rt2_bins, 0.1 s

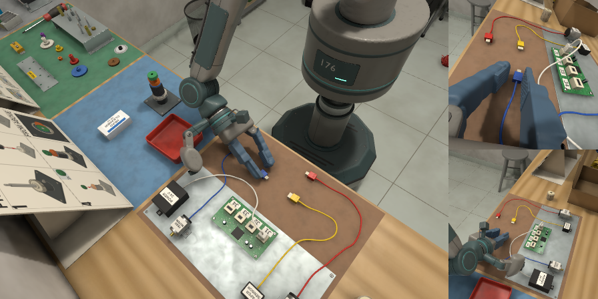R 641 35 19, 19 85 -48, 98 -21 3, 24. Camera 919 219 650, -37 -39 -84, -62 78 -9

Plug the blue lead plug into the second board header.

0 128 128 128 128 128 128 255
